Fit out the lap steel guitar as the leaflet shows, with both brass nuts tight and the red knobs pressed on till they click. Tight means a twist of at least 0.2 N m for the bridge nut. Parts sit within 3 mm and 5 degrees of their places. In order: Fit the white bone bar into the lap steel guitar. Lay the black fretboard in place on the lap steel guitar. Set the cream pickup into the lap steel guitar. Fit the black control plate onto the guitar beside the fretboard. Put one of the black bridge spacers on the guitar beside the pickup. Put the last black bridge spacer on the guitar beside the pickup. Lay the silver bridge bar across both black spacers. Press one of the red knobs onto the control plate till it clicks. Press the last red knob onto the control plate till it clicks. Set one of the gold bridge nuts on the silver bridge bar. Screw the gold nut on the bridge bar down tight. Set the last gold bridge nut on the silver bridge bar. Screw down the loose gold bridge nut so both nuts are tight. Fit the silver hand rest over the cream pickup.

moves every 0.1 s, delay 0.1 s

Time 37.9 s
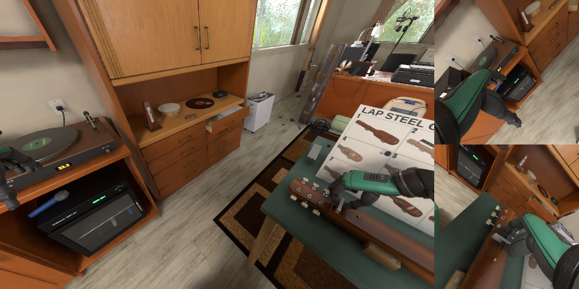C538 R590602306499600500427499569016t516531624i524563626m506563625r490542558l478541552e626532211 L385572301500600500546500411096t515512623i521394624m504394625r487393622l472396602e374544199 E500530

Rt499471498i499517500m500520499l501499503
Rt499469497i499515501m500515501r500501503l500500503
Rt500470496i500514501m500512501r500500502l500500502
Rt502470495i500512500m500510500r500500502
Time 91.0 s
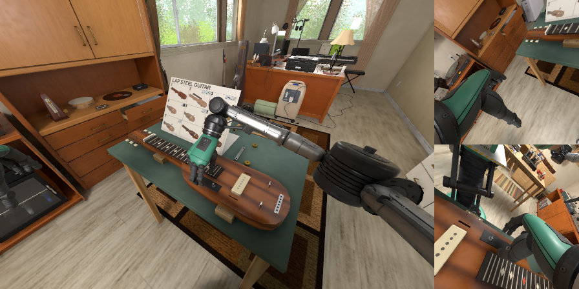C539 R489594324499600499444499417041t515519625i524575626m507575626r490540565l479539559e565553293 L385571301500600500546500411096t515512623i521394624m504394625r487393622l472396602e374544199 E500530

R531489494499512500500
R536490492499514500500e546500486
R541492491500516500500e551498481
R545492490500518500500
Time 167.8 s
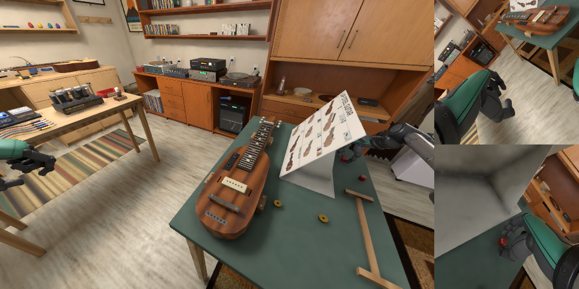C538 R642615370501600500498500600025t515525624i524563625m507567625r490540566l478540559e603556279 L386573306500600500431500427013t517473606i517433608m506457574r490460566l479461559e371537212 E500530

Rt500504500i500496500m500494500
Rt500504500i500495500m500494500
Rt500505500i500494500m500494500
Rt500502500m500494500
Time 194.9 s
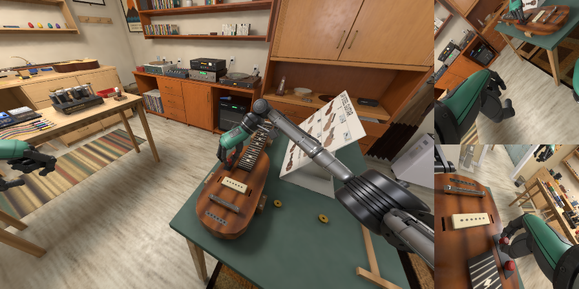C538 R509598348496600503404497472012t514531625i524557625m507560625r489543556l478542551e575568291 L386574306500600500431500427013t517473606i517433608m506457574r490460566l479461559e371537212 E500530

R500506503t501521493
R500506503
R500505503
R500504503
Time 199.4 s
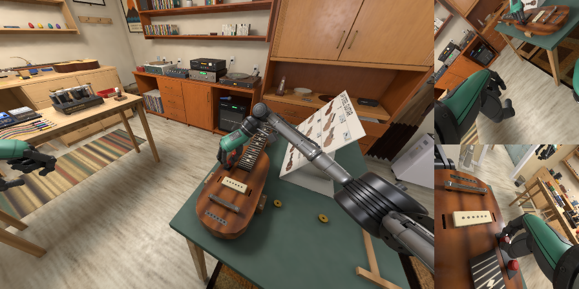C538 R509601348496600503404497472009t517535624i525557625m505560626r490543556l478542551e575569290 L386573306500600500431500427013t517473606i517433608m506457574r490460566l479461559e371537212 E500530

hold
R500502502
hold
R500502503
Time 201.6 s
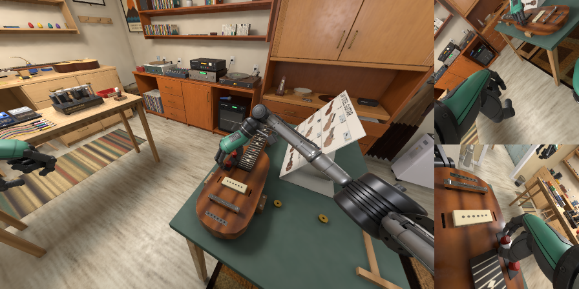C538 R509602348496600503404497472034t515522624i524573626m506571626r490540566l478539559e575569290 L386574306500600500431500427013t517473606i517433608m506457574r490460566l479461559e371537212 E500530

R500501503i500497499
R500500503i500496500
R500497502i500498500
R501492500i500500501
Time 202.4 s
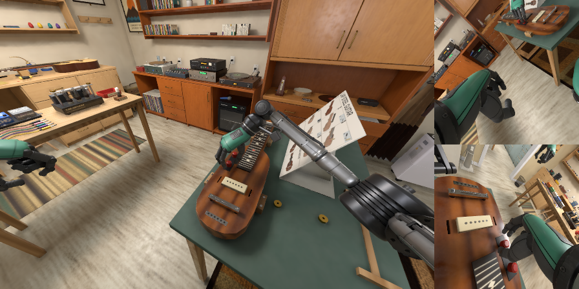C538 R511596341496600504404497472033t515523624i524570625m506571626r490540566l478539559e581570287 L386574306500600500431500427013t517473606i517433608m506457574r490460566l479461559e371537212 E500530

R510496466
R511496461
R511496460
R511496462
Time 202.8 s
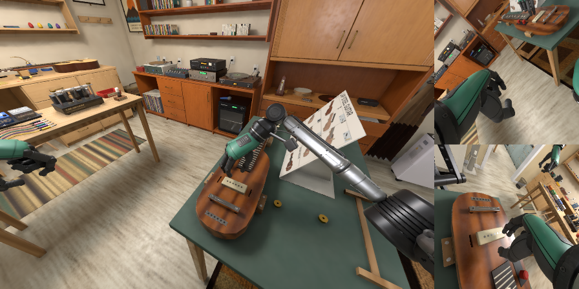C538 R515593325496600504404497471033t515523624i524570625m506571626r490540566l478539559e592574279 L386574306500600500431500427013t517473606i517433608m506457574r490460566l479461559e371537212 E500530

R509499468
R507502474
R505505483
R503508493
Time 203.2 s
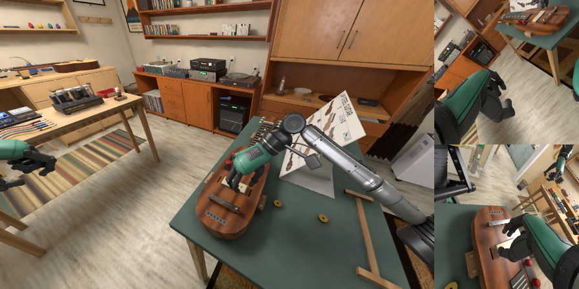C538 R519593313496600503404497471033t515523624i524570625m506571626r490540566l478539559e600575271 L386574306500600500431500427013t517473606i517433608m506457574r490460566l479461559e371537213 E500530

R501508499
hold
hold
hold
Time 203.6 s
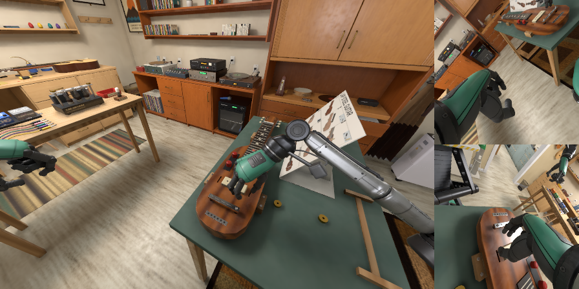C538 R519595312496600503404497471033t515523624i524570625m506571626r490540566l478539559e600575270 L386574306500600500431500427013t517473606i517433608m506457574r490460566l479461559e371537212 E500530

Rt500499500i500503500m500499499
Rt500491501i498512502m499488492
Rt500478501i496524501m499478477
Rt500471499i495529498m500478463
Rt500475497i494522496m500486461
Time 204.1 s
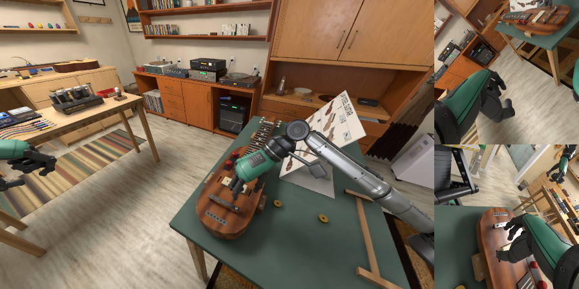C538 R519595312496600503404497471054t515503626i520594627m505549601r490540566l478539559e600575270 L386574306500600500431500427013t517473606i517433608m506457574r490460566l479461559e371537212 E500530

Ri495511497m501494477
Rm501499489
Rm501500495
Rt500499500
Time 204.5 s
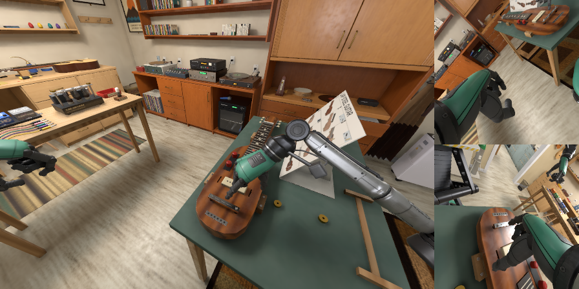C538 R519595312496600503404497471071t515488623i516605624m506544575r490540566l478539559e600575270 L386574306500600500431500427013t517473606i517433608m506457574r490460566l479461559e371537212 E500530

hold
hold
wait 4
R503496501t500511502i499488502e511492495
R507492500500501500500t500516501i499483498
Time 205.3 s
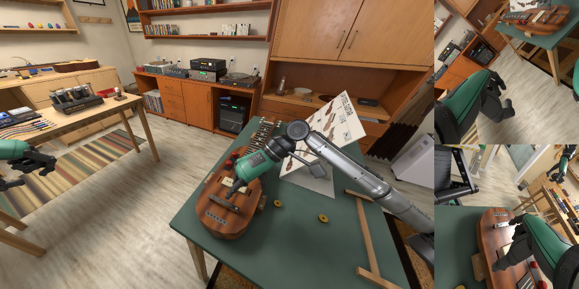C538 R519594312496600503404497471068t515490623i515602624m507544574r490540566l478539559e601574270 L386574306500600500431500427013t517473606i517433608m506457574r490460566l479461559e371537212 E500530

R515495497500502500500t500515497i500484495
R523501493499503500500t500511492i500488488
R531507491499504500500t500511485i501489486
R536512490499505499500t501510486i500496492
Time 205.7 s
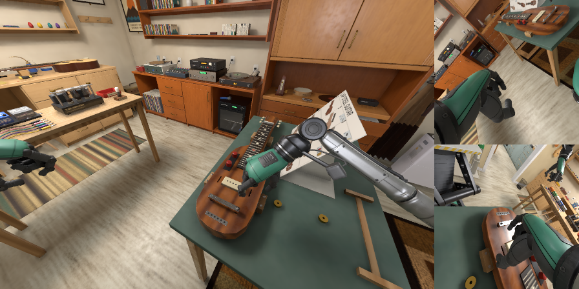C538 R529593309496600503403497476037t515510616i515580613m507544574r490540566l478539559e609571263 L386573306500600500431500427013t517473606i517433608m506457574r490460566l479461559e371537212 E500530

R540516489499506499500t501505491i501497494
R544518488499506499500t500503498i500499500
R547519487499506499500t500511499i501489497m500500498r500500498l501500498
R548520488500506499500t500503499i500498499m499500500r500500499l501500500
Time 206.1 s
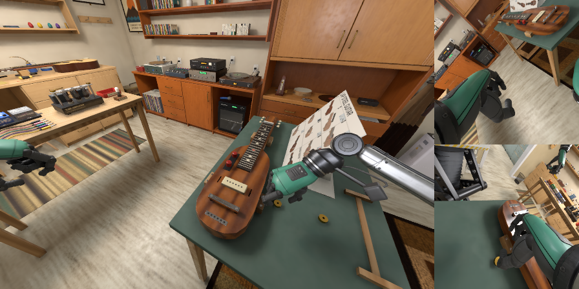C538 R550601302498600502401498486022t516521608i516573608m507544573r490540565l479539559e620561245 L386573306500600500432500427013t517473606i517433608m506457574r490460566l479461559e371537212 E500530

R549520492500506499500t501510496i502491495m500500498r500500498l500500499
R548519496499506500500t500495499i499505500m500500501r500500501l500500501
R545517503499506500500
R542515510500505499500i499507502
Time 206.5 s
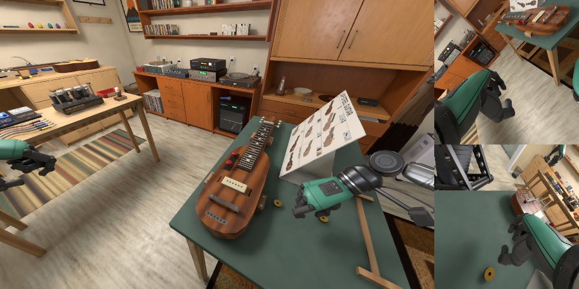C538 R570609299498600501400498495027t516518606i516576607m506544574r490540566l479539559e626541234 L386573306500600500432500427013t517473606i517433608m506457574r490460566l479461559e371537213 E500530

R534514513500503499500
R525513513499502499500
R514513511
R506512508
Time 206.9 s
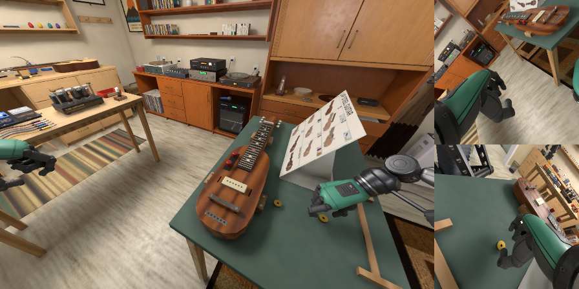C538 R579613302498600501400498498029t516517607i516577608m506544574r490540566l479539559e626541234 L386573306500600500431500427013t517473606i517433608m506457574r490460566l479461559e371537212 E500530

R501508506
hold
hold
hold
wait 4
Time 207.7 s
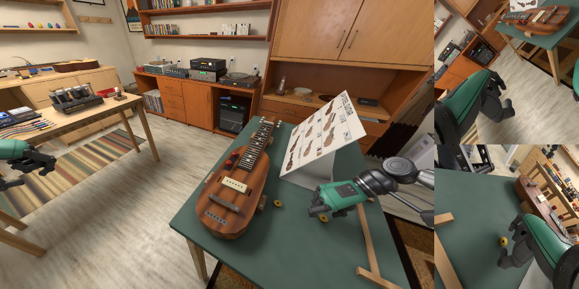C538 R580615302499600501400499498029t516517607i516577608m506544574r490540566l479539559e626543234 L386573306500600500431500427013t517473606i517433608m506457574r490460566l479461559e371537212 E500530

hold
R499502503
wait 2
R499501504
hold
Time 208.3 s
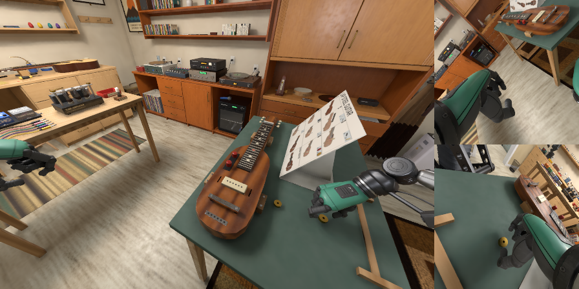C538 R580615302499600501400499498029t516517607i516577608m506544574r490540566l479539559e626542234 L386573306500600500431500427013t517473606i517433608m506457574r490460566l479461559e371537212 E500530

R499502504t500502500i500497500
R500505505t501505500i501495500
R501509506
R501512506501500500500t501504500i501495500
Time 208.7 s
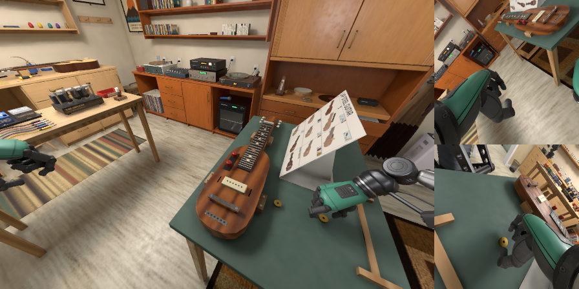C538 R580616302499600501400499498023t517521607i517573608m506544574r490540566l479539559e626544234 L386573306500600500431500427013t517473606i517433608m506457574r490460566l479461559e371537212 E500530

R501513505i500495500
R500511505i500495500
R499507504t500501500i500495500
R499504504t500503500i501495500
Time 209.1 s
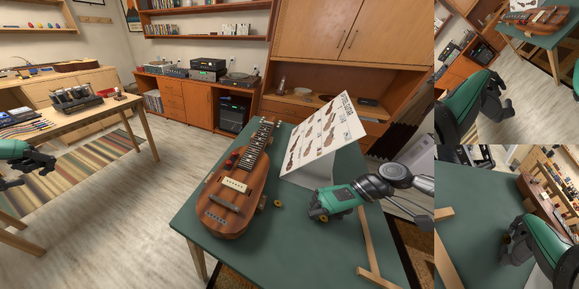C538 R580620303499600501400499498018t517523607i517568608m506544574r490540566l479539559e626546235 L386573306500600500431500427013t517473606i517433608m506457574r490460566l479461559e371537212 E500530

Rt500504500i501495500
Rt500504500i500495500
R500502504t500504500i500495500
Rt500501499i500498499
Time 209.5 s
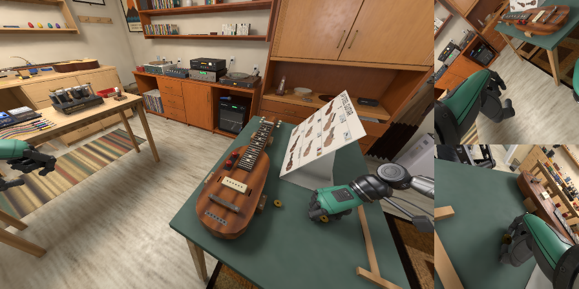C538 R580620303499600501400499498012t517526607i518563608m506544574r490540566l479539559e626546235 L386573306500600500431500427013t517473606i517433608m506457574r490460566l479461559e371537212 E500530

Rt501503498i501497498m500500498r500500498l500500498
Rt501505497i501495496m500500497r500500497
Rm500500497l501500497
R499501504t500505498i501492497m500500497r500500497
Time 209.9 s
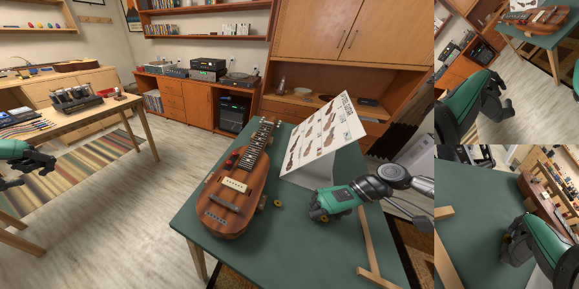C538 R580620303499600501400499498010t518528606i518563607m506544572r490540564l478539558e626546234 L386573306500600500431500427013t517473606i517433608m506457574r490460566l479461559e371537212 E500530

R499495504m500500497r500500497l501501498
R497488503m500500497l500500498
R493482502m500500497r500500497l500500498
R488479501
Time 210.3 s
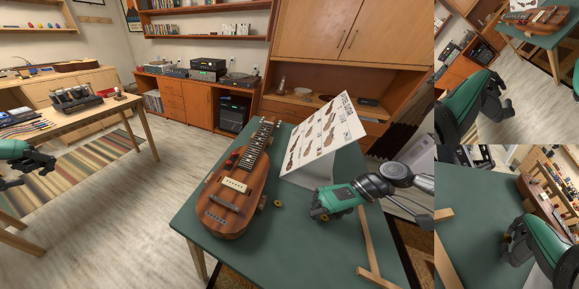C538 R580616302499600502400499498010t518529606i518563608m506544568r490540561l479540555e626542234 L386573306500600500431500427013t517473606i517433608m506457574r490460566l479461559e371537212 E500530

R481477499m500500497r500501497l500501498
R475476498
R472475497500499501500m500500497r500501498l500501498
R471475497
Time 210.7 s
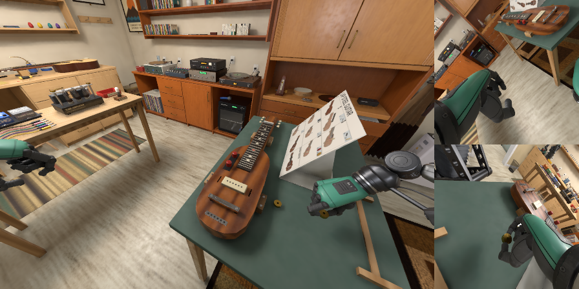C538 R572606300499600502400499498010t518529606i518563608m506544565r490541558l478541553e626536233 L386573306500600500431500427013t517473606i517433608m506457574r490460566l479461559e371537212 E500530

R474478497
R478485498t499504498m500501499r500501499l500501499
R485496501
R491504503
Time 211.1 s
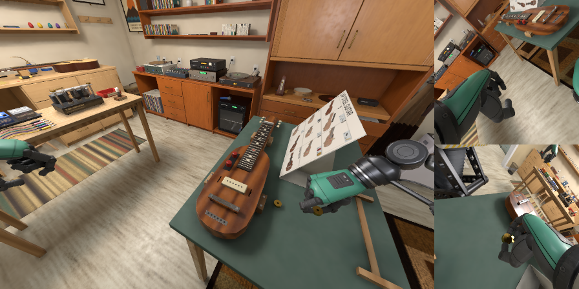C538 R562597297499600502400499498010t517529607i518563608m506545563r490542556l478542551e626535233 L386573306500600500431500427013t517473606i517433608m506457574r490460566l479461559e371537212 E500530

R495505505r499501499
hold
hold
hold
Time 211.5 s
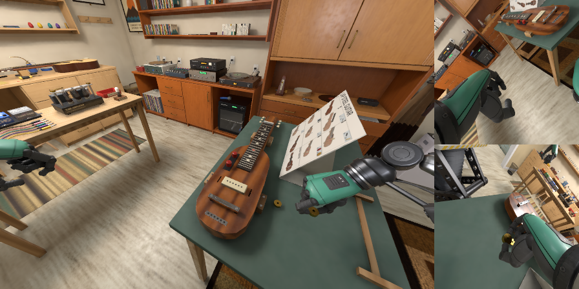C538 R561598297498600502400498498010t517529607i518563608m506545563r490543556l478542551e626536233 L386573306500600500431500427013t517473606i517433608m506457574r490460566l479461559e371537212 E500530

B500501499
B500504495
B499509490
B497514483
R496501505 B495520477
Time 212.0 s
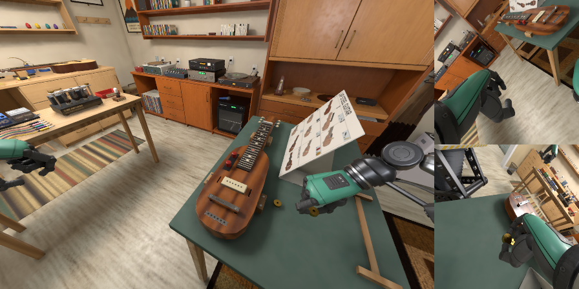C538 R561598297498600502400498498010t517529607i518563608m506545563r490543556l478542551e625536232 L386573306499600500431499427013t517473606i517433608m506457574r490460566l479461559e369537213 E500530

B495524472
B495528468
B494530463
R510502499 B495534458
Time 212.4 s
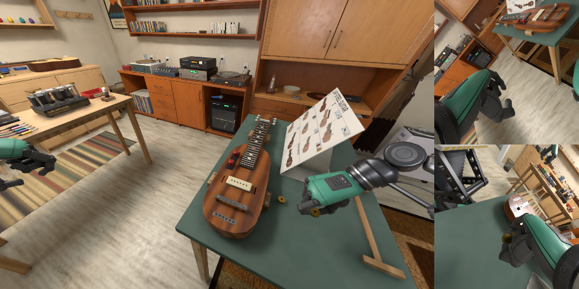C538 R565597296499600501400499497010t517529607i518563608m506545563r490543556l478542551e632531229 L390574303501600499432500427013t517473606i517433608m506457574r490460566l479461559e377537208 E500530

R510502497500500501500 B496538454
R504502498 B496543451
R498501501499500499500 B496547447
B497550444
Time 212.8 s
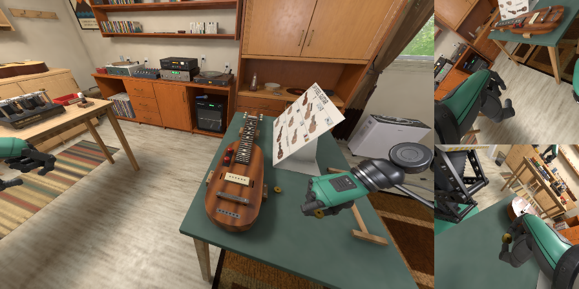C538 R565598295499600501400499497010t517529607i518563608m506545563r490543556l478542551e630529229 L390573303499600500431500427013t517473606i517433608m506457574r490460566l479461559e375537208 E500530

B497552441
B496553439
B496554436
B496555435
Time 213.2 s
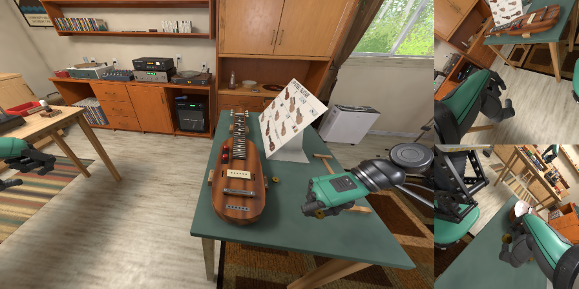C538 R565598295499600501400499497010t517529607i518563608m506545563r490543556l478542551e630530229 L390573303500600500431500427013t517473606i517433608m506457574r490460566l479461559e375537208 E500530

B496556434
B496557434
B496557434
B496557434
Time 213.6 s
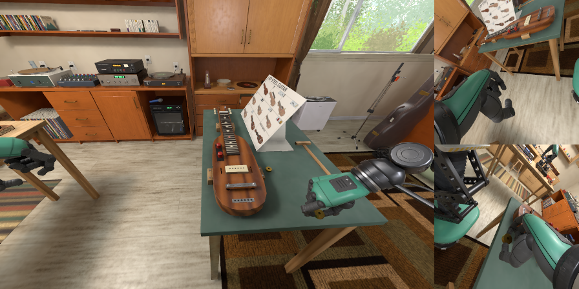C538 R565597295499600501400499497010t517529607i518563608m506545563r490543556l478542551e628530226 L390573303500600500431500427013t517473606i517433608m506457574r490460566l479461559e373537211 E500530

B496556434
B496555436
B496553438
B496551440
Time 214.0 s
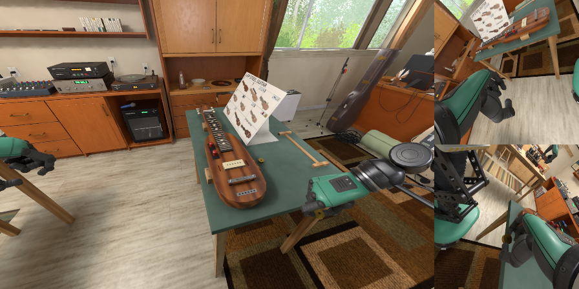C538 R565597295499600501400499497010t517529607i518563608m506545563r490543556l478542551e628530226 L390573303500600500431500427013t517473606i517433608m506457574r490460566l479461559e373537211 E500530

B496548443
B496546446
B496543449
B497538453
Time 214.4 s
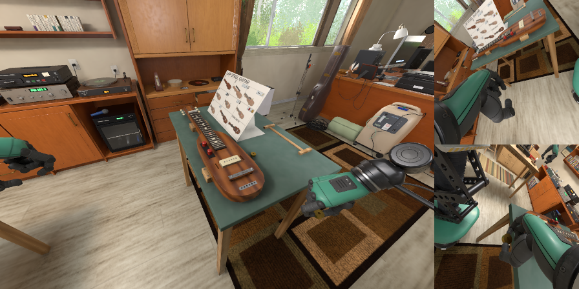C539 R563598294498600501400498497010t517529607i518563608m506545563r490543556l478542551e625528224 L388572302499600499431499427013t517473606i517433608m506457574r490460566l479461559e370536207 E500530

B497536458
B496534462
B496530466
B497525471
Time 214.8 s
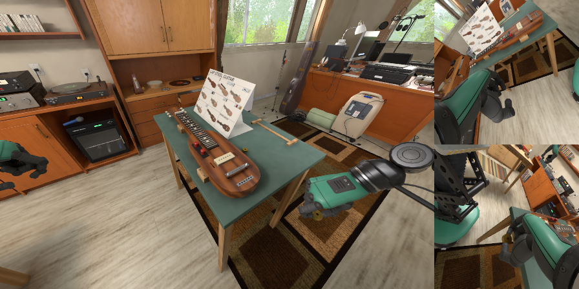C539 R561597293499600501400499497010t517529607i518563608m506545563r490543556l478542551e626528225 L386573301500600500432500427013t517473606i517433608m506457574r490460566l479461559e371536206 E500530

B498519477
B499515482
B499510488
B499506493
